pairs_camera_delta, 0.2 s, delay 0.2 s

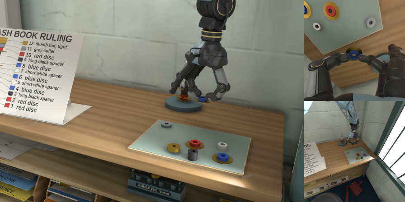R 159 -12 939, -7 94 35, -65 -30 69, 21, tips 0 -24 158, 30 103 173, 0 20 160, -30 99 175. Base. Camera 385, 5 -95 -32

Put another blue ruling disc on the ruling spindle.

position x=-17 y=-78 z=+62 rotation rx=+0.0 ry=-0.6 rz=-0.1 grip=-14 thumb thumb_x=+0 thumb_y=+5 thumb_z=-2 index index_x=+0 index_y=-4 index_z=+2 middle middle_x=+0 middle_y=-8 middle_z=-4 ring ring_x=+0 ring_y=-3 ring_z=+1 | base forward=+0 left=+0 turn_left=+0.0
